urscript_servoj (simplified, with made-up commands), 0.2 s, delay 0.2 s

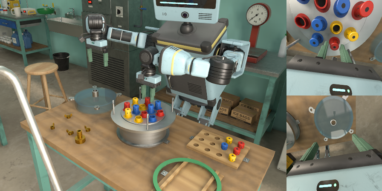R joints 132 63 -81 109 -75 109 -131, 443 -338 1096, 0 0 -100, 0 -100 0, 110. L joints 123 16 -88 99 -83 92 -96, 453 10 993, 0 -1 -100, 1 -100 1, 37. Torso joints 411. Base. Camera 1315 648 1522, -71 -55 -43, -62 79 1
right: servoj([2.3004, 1.1005, -1.4134, 1.8979, -1.3139, 1.9021, -2.2903])
right: rq_move(0)
left: servoj([2.1441, 0.2718, -1.5355, 1.7220, -1.4473, 1.6123, -1.6720])
left: rq_move(168)
set_torso([0.411])
set_base([0.000, 0.000, 0.0000])

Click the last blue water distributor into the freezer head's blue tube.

right: servoj([2.3001, 1.1013, -1.4134, 1.8990, -1.3137, 1.9018, -2.2899])
left: servoj([2.1592, 0.2679, -1.5233, 1.7123, -1.4275, 1.6300, -1.6748])
set_base([0.000, 0.000, -0.0002])
